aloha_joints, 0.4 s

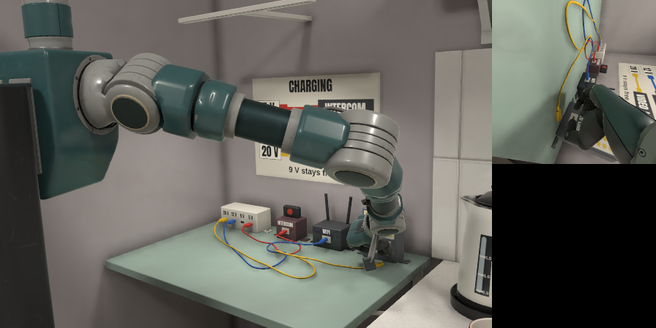R joints 31 73 -62 76 -17 16 22, 563 -465 32, 70 -32 -64, 37 93 -5, 11, tips 17 29 107, 18 65 108, 6 44 72, -10 40 64, -21 39 57. Torso joints 853. Base. Camera -595 -589 455, 92 36 -17, 35 -93 -5
[0.532, 1.279, -1.079, 1.334, -0.297, 0.287, 0.382, 0.11, 0.017, 0.029, 0.107, 0.018, 0.065, 0.108, 0.006, 0.044, 0.072, -0.010, 0.040, 0.064, -0.021, 0.039, 0.057, 0.853, 0.000, 0.000, 0.000]

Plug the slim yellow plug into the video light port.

[0.172, 1.240, -0.694, 1.457, -0.063, 0.025, 0.245, 0.15, 0.017, 0.026, 0.106, 0.017, 0.067, 0.108, 0.006, 0.043, 0.075, -0.010, 0.040, 0.066, -0.021, 0.039, 0.060, 0.853, 0.000, 0.000, 0.000]
